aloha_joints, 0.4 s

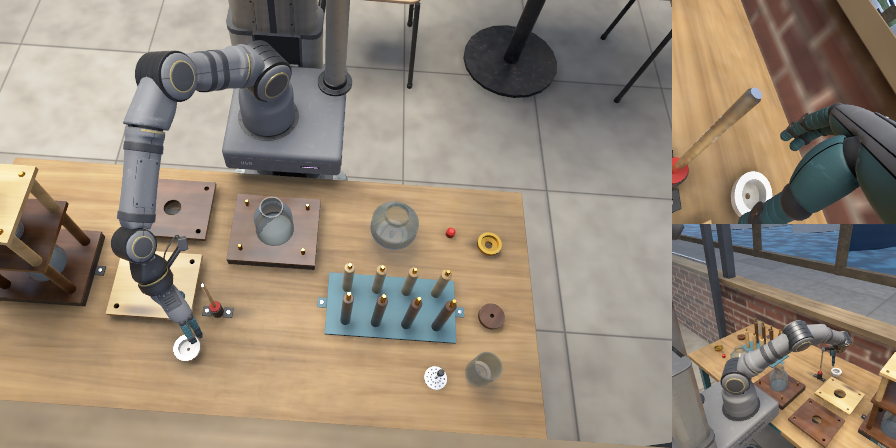R joints 46 49 36 82 9 36 -67, 583 -106 120, 0 0 -100, 82 58 0, 74, tips 12 -4 105, 18 83 106, 3 82 106. Torso joints 469. Base. Camera 882 191 1206, -45 0 -90, -6 100 3
[0.807, 0.856, 0.628, 1.423, 0.161, 0.631, -1.174, 0.92, 0.012, -0.004, 0.105, 0.018, 0.083, 0.106, 0.003, 0.082, 0.106, 0.469, 0.000, 0.000, 0.000]

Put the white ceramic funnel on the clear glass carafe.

[0.695, 1.173, 0.584, 1.051, 0.096, 0.740, -1.273, 0.92, 0.012, -0.004, 0.105, 0.018, 0.082, 0.106, 0.003, 0.083, 0.106, 0.469, 0.000, 0.000, 0.000]
